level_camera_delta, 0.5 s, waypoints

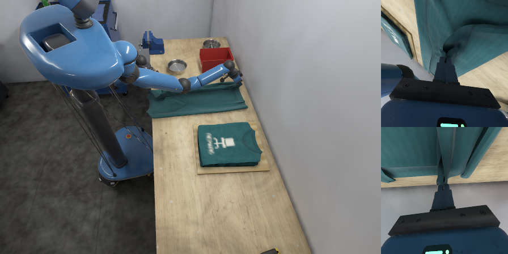R 384 1055 1146, 52 83 19, -34 0 94, 2. L -155 1019 1049, 61 72 -33, -20 55 81, 4. Base. Camera 1991, 2 81 58, 100 -3 0

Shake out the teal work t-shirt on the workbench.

R496469536503486495501 L491456559521501489501 B500500500
